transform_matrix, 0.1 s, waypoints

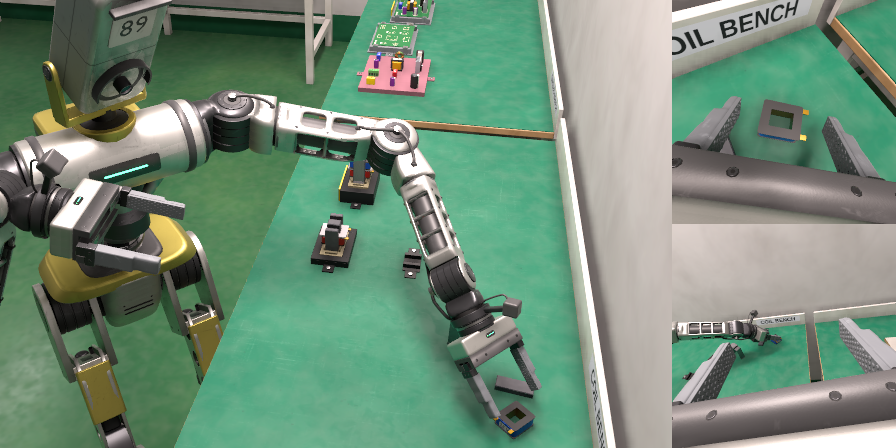R 425 -54 427, 60 77 -21, 79 -61 5, 110. L 643 402 54, 75 4 -66, 6 -100 0, 87. Base. Camera 1158 -282 972, -68 45 -58, 55 83 0
right matrix: 0.089 0.794 0.602 0.425 0.196 -0.606 0.770 -0.054 0.977 0.050 -0.209 0.427; gripper: 0.110
left matrix: 0.655 0.059 0.753 0.643 0.040 -0.998 0.043 0.402 0.754 0.002 -0.657 0.054; gripper: 0.087
base: 0.000 0.000 0.000

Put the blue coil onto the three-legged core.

right matrix: 0.089 0.794 0.602 0.426 0.196 -0.606 0.771 -0.054 0.977 0.050 -0.210 0.427
left matrix: 0.657 0.050 0.752 0.653 0.036 -0.999 0.036 0.403 0.753 0.003 -0.658 0.028
